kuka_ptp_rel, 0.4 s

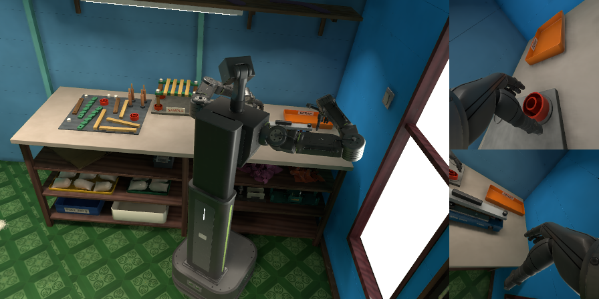R joints 135 80 -119 128 78 -73 50, 451 -302 275, 0 0 -100, 100 0 0, 81, tips 13 -10 103, 18 89 104, 3 90 105, -11 90 102, -24 88 86. L joints 85 31 -109 64 71 -25 31, 706 164 63, 16 -4 -99, -93 34 -16, 75, tips 13 4 105, 18 -83 105, 3 -83 106, -11 -83 103, -24 -82 88. Torso joints 698. Base. Camera -1134 -584 1184, 71 37 -59, 52 -85 8

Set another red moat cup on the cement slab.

R: PTP_REL {A1 -0.29, A2 0.07, A3 0.24, A4 0.02, A5 -0.08, A6 -0.01, A7 -0.01}
L: PTP_REL {A1 5.63, A2 14.76, A3 -1.42, A4 19.37, A5 -12.68, A6 -7.59, A7 16.99}
L: GRIP(76.7)
